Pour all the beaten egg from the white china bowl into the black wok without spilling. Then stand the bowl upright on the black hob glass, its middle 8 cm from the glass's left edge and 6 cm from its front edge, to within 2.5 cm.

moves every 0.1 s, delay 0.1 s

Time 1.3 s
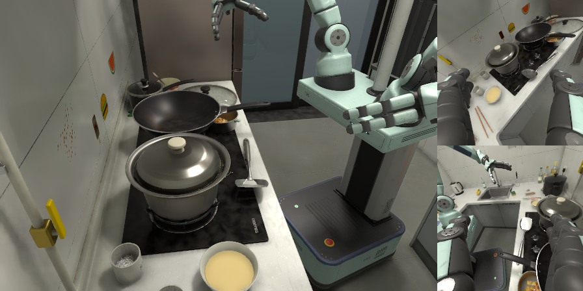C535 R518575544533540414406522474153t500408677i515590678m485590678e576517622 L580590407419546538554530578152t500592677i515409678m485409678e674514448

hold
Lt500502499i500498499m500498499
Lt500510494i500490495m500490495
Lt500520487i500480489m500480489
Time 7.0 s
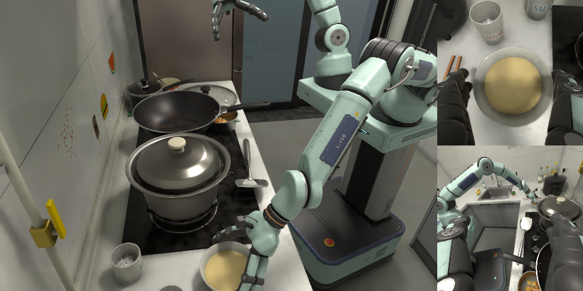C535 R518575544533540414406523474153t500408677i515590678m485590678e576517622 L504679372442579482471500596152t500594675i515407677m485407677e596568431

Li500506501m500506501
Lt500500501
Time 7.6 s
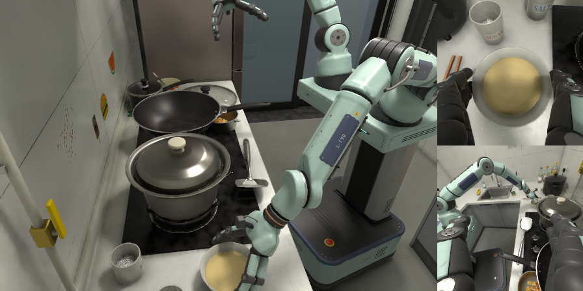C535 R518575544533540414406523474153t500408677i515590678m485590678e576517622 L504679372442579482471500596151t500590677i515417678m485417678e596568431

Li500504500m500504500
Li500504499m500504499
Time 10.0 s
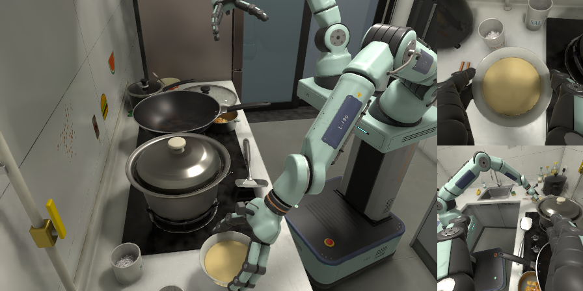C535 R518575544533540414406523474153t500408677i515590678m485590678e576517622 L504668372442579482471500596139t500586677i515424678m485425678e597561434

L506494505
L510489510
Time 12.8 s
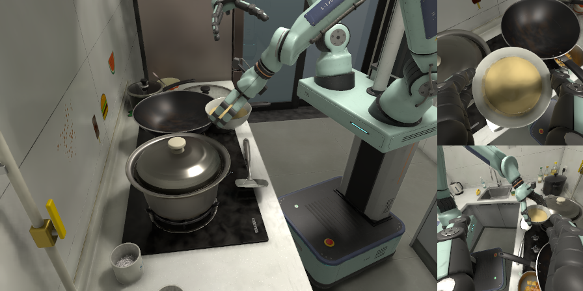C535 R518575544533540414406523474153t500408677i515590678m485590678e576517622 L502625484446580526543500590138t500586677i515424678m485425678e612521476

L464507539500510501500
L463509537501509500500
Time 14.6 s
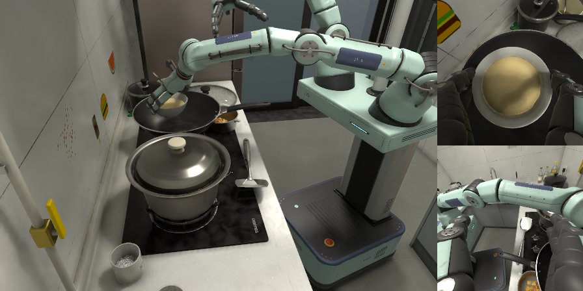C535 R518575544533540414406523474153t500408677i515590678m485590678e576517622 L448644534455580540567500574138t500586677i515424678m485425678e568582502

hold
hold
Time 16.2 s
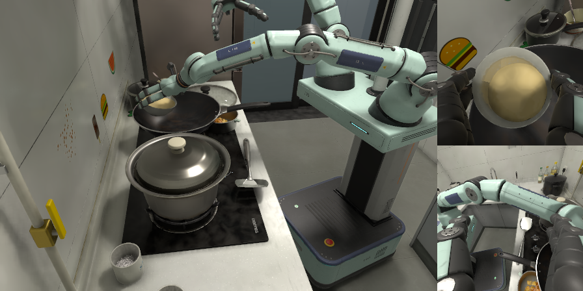C535 R518575544533540414406523474153t500408677i515590678m485590678e576517622 L438644538433560543567523571138t500586676i515424678m485426678e569577496

L503497500501501507500
L502497500500501507500
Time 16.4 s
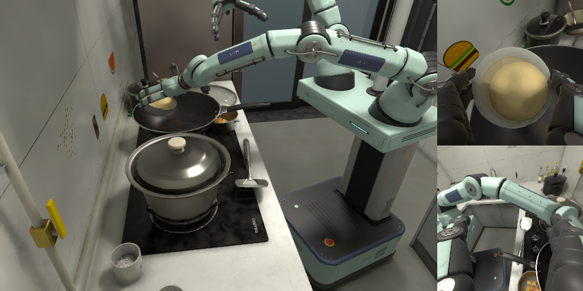C535 R518575544533540414406523474153t500408677i515590678m485590678e576517622 L438643538430556544566526571138t500586676i515424678m485426678e570575492

L502496501500501507500
L503497501501501507500
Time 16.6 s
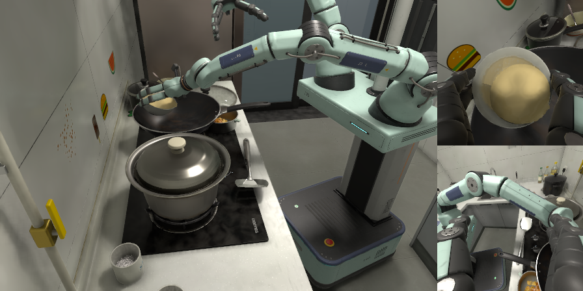C535 R518575544533540414406523474153t500408677i515590678m485590678e576517622 L438643538428553544565530570138t500586676i515424678m485426678e570575488

L503496500501501507500
L504496500501502507500
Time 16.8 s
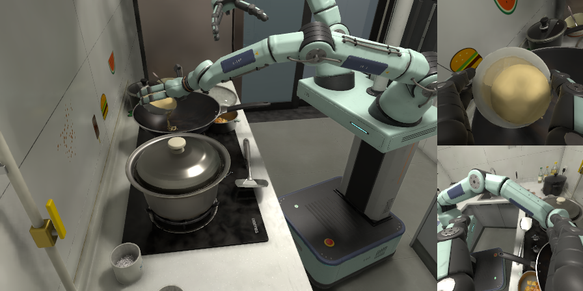C535 R518575544533540414406523474153t500408677i515590678m485590678e576517622 L439642538425549545563533570138t500586676i515424678m485426678e570576482

L504495500501502507500
L504496501501501507500
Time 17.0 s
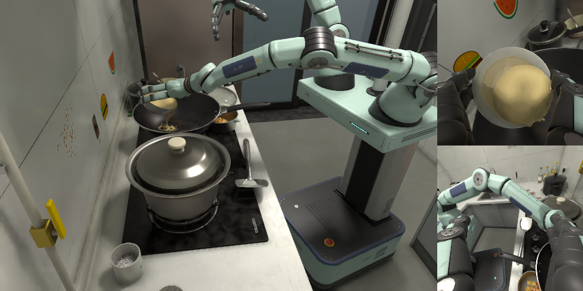C535 R518575544533540414406523474153t500408677i515590678m485590678e576517622 L439641538423545546563536569138t500586676i515424678m485426678e570579476

L503495501501501507500
L504496501501502507500
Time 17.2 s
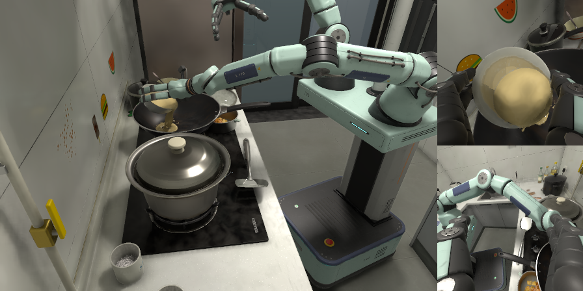C535 R518575544533540414406523474153t500408677i515590678m485590678e576517622 L440641539421540547561538569138t500586676i515424678m485426678e571583470

L503494500501502508500
L504495500501501508500
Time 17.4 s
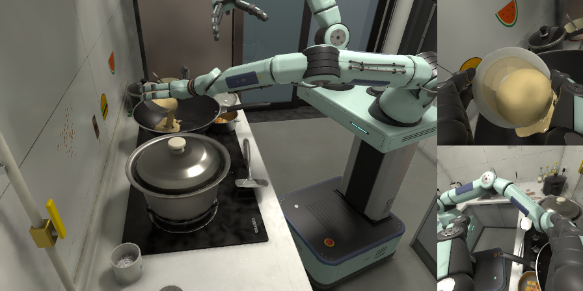C535 R518575544533540414406523474153t500408677i515590678m485590678e576517622 L440640539420536548560541569138t500586676i515424678m485426678e571589465

L504494500501501508500
L504495501501502509500
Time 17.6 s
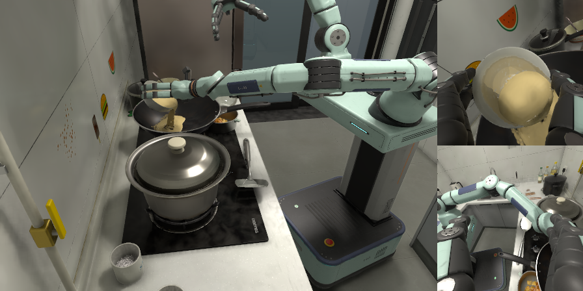C535 R518575544533540414406523474153t500408677i515590678m485590678e576517622 L441638539418531548557545569138t500586676i515424678m485426678e572594460

L504494501501502509500
L505493500502502510500
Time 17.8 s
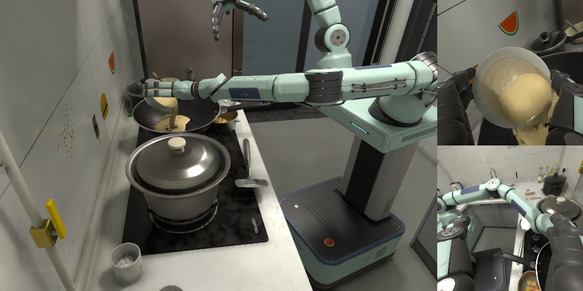C535 R518575544533540414406523474153t500408677i515590678m485590678e576517622 L442637539417526549555548568138t500586676i515424678m485426678e573602456

L505492500502501511500
L506493500501501511500
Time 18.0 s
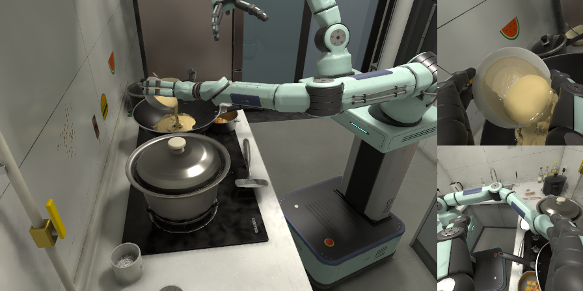C535 R518575544533540414406523474153t500408677i515590678m485590678e576517622 L443635539416519551552551568138t500586676i515424678m485426678e574610453

L506491501501502511500
L507490501502502512500
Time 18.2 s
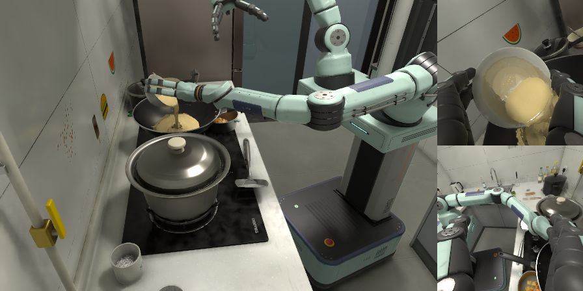C535 R518575544533540414406523474153t500408677i515590678m485590678e576517622 L444634539415512551549555568138t500586676i515424678m485426678e576618452

L508489500503502513500
L508489499502502513500
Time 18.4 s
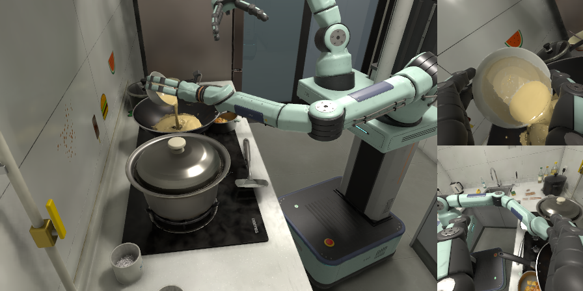C535 R518575544533540414406523474153t500408677i515590678m485590678e576517622 L445631539415504552545558568138t500586676i515424678m485426678e578627451

L508488500502502514500
L508487501503502514500
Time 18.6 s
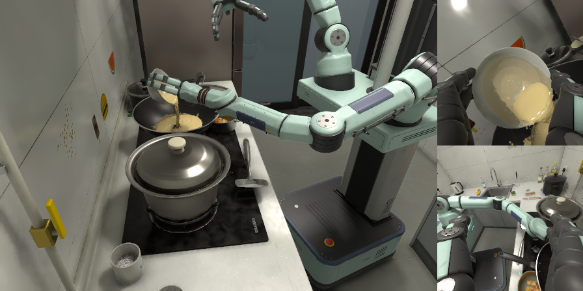C535 R518575544533540414406523474153t500408677i515590678m485590678e576517622 L447628539416496554540561568138t500586676i515424678m485426678e580636453

L508487500503502513500
L506490499502502510500
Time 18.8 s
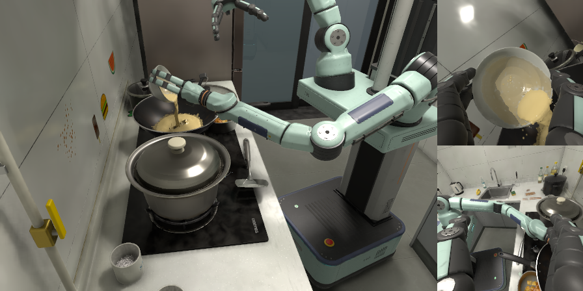C535 R518575544533540414406523474153t500408677i515590678m485590678e576517622 L449626539417487555535564569138t500586676i515424678m485426678e582645456

L504493499501501507500
L503494500501501505500
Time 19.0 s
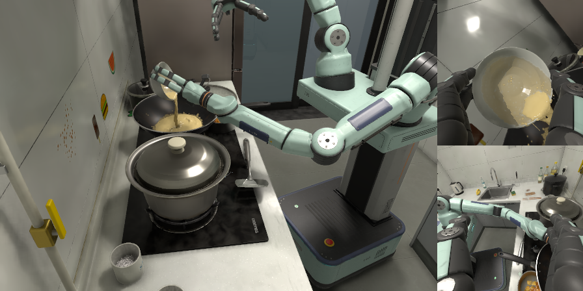C535 R518575544533540414406523474153t500408677i515590678m485590678e576517622 L450624538419481556532565569138t500586676i515424678m485426678e584649458

L504495501501501504500
L504495501501501504500e502507504
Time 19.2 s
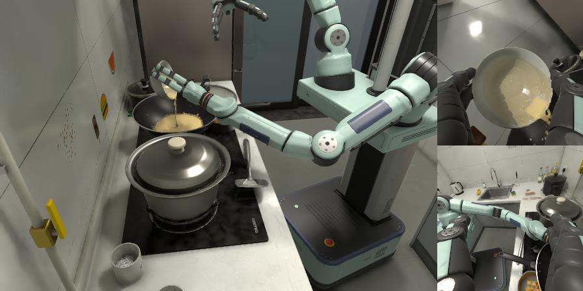C535 R518575544533540414406523474153t500408677i515590678m485590678e576517622 L450623538420478556530566569138t500586676i515424678m485426678e584651459

L503495500501501505500e501504503
L503492499502501507500e500502502
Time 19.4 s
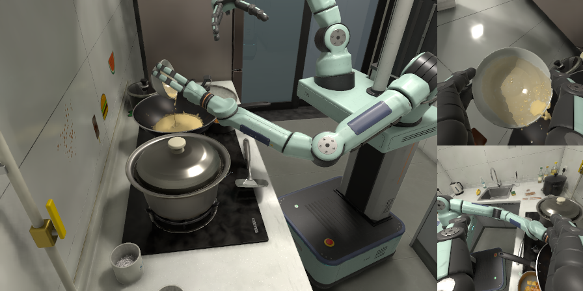C535 R518575544533540414406523474153t500408677i515590678m485590678e576517622 L451622538421476556529566569138t500586676i515424678m485426678e584652459

L505489499502500508500e500501501
L506488499502500509500
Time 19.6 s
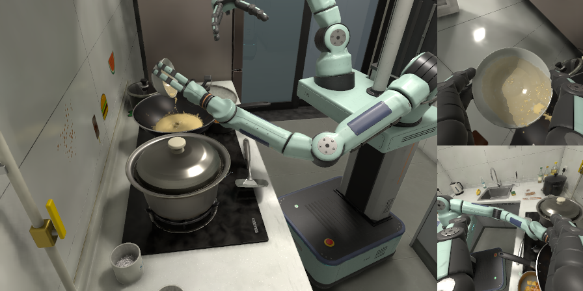C535 R518575544533540414406523474153t500408677i515590678m485590678e576517622 L452620538423472557527567570138t500586676i515424678m485426678e585652459

L505489499501501509500
L503493499501501507500
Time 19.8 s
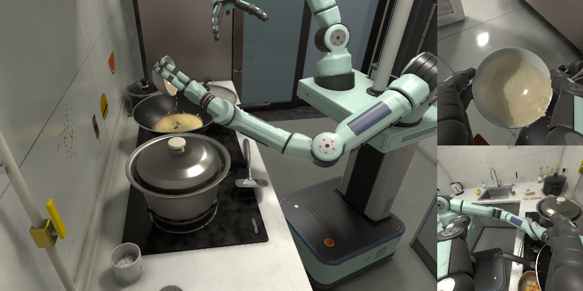C535 R518575544533540414406522474153t500408677i515590678m485590678e576517622 L453618538425466556522567571138t500586676i515424678m485426678e585652460

L502495500t500465506m500526502
hold
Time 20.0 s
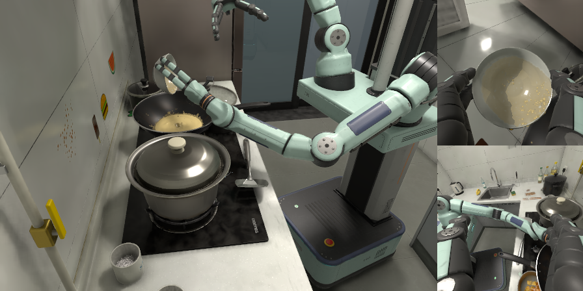C535 R518575544533540414406523474153t500408677i515590678m485590678e576517622 L454616538426463557520568571138t500586676i515424678m485426678e585653461

hold
hold
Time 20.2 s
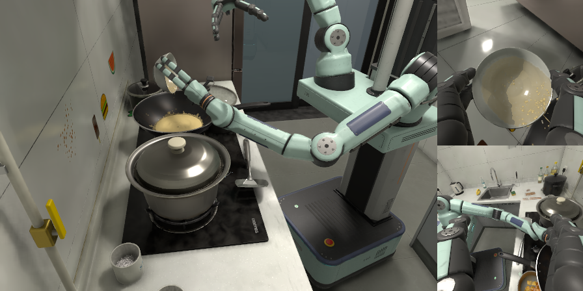C535 R518575544533540414406523474153t500408677i515590678m485590678e576517622 L454616538427462557520568571138t500586676i515424678m485426678e585653461

hold
hold
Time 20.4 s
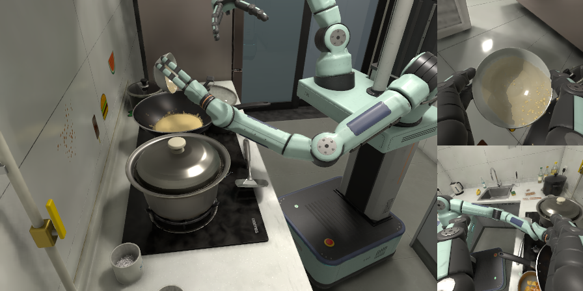C535 R518575544533540414406523474153t500408677i515590678m485590678e576517622 L454616538427462557520568571138t500586676i515424678m485426678e585653461

hold
hold
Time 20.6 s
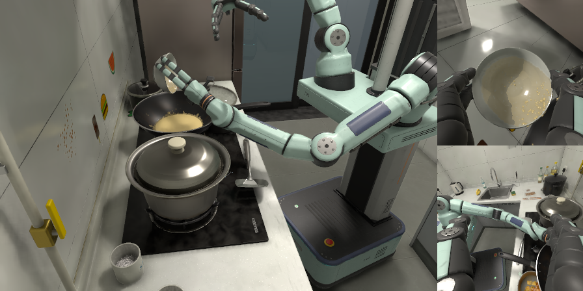C535 R518575544533540414406523474153t500408677i515590678m485590678e576517622 L454616538427463557520568571138t500586676i515424678m485426678e585653461

hold
hold
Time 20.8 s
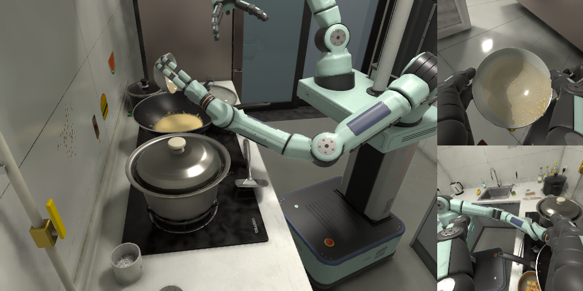C535 R518575544533540414406523474153t500408677i515590678m485590678e576517622 L454616538427463557520568571138t500586676i515424678m485426678e585653461

hold
hold
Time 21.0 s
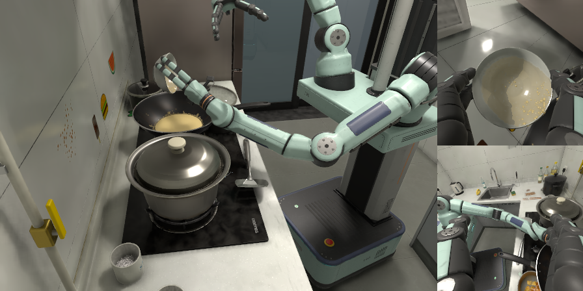C535 R518575544533540414406523474153t500408677i515590678m485590678e576517622 L454616538427463557520568571138t500586676i515424678m485426678e585653461

hold
hold
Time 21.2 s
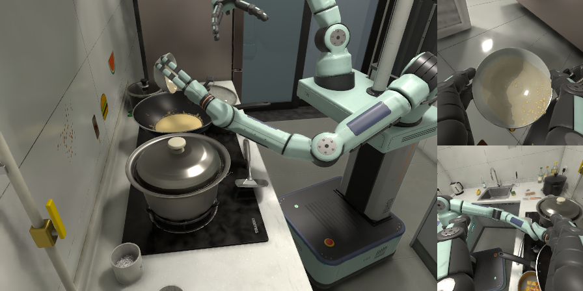C535 R518575544533540414406523474153t500408677i515590678m485590678e576517622 L454616538427463557520568571138t500586676i515424678m485426678e585653461

hold
hold
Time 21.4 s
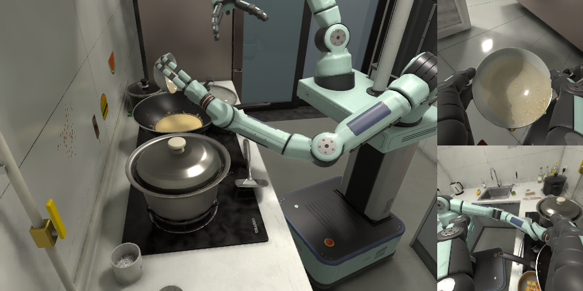C535 R518575544533540414406523474153t500408677i515590678m485590678e576517622 L454616538427463557520568571138t500586676i515424678m485426678e585653461

hold
hold
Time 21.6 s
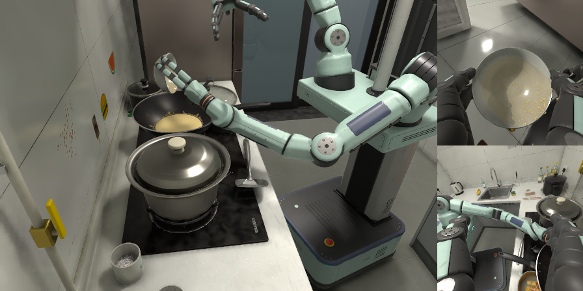C535 R518575544533540414406523474153t500408677i515590678m485590678e576517622 L454616538427463557520568571138t500586676i515424678m485426678e585653461

hold
hold
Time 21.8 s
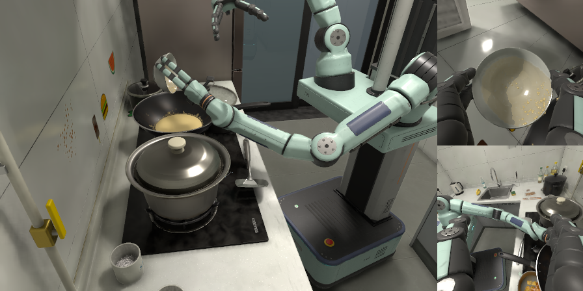C535 R518575544533540414406523474153t500408677i515590678m485590678e576517622 L454616538427463557520568571138t500586676i515424678m485426678e585653461

hold
hold
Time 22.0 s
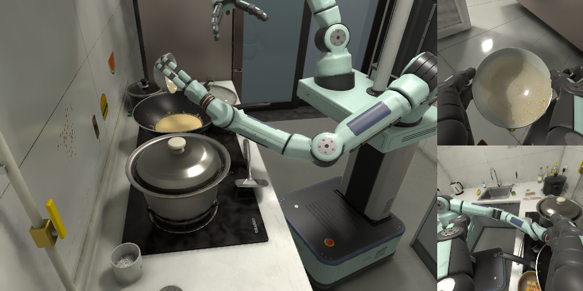C535 R518575544533540414406523474153t500408677i515590678m485590678e576517622 L454616538427463557520568571138t500586676i515424678m485426678e585653461

hold
L502498499499499498500
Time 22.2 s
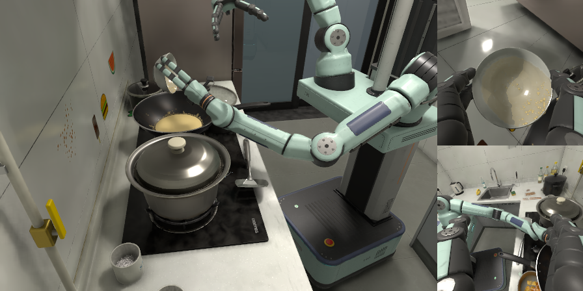C535 R518575544533540414406523474153t500408677i515590678m485590678e576517622 L454616538427463557520568571138t500586676i515424678m485426678e585653461

L504496497499499494500
L508493494500498489500
